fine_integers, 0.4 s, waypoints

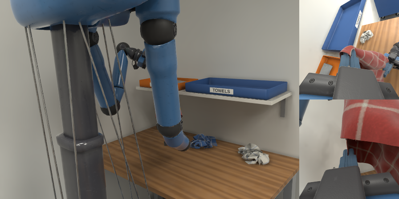R 459 146 239, 25 85 46, 96 -29 2, 2. L 489 150 507, 56 -70 -43, -71 -14 -69, 5. Camera -565 -806 623, 69 69 -20, 70 -71 -5
45926,14647,23933,-9947,-7628,-16578,195,48907,15016,50720,16786,-20482,16636,503

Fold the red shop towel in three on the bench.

42344,10453,24127,-11541,-9861,-16293,11,48352,14785,48483,17968,-21159,15389,49
